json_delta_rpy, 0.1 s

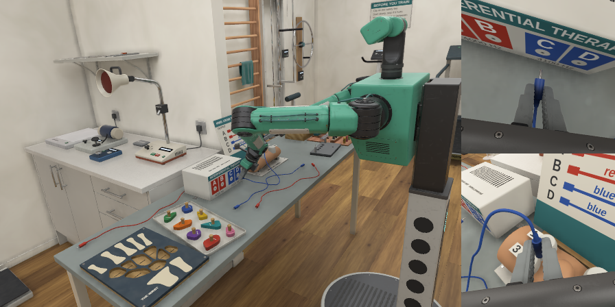R 738 -174 185, 62 65 -44, 75 -66 6, 11. L 686 142 76, 50 5 -86, 10 -99 0, 12. Base. Camera -245 1338 747, 60 -72 -34, -79 -61 -8

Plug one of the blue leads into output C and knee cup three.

{"right": {"position": {"x": 0.4, "y": 9.8, "z": -5.5}, "rotation": {"roll": 2.2, "pitch": -1.3, "yaw": -0.9}, "grip": 0.00}, "left": {"position": {"x": 2.5, "y": 0.0, "z": -3.0}, "rotation": {"roll": 0.0, "pitch": 0.1, "yaw": -1.7}, "grip": 0.00}}
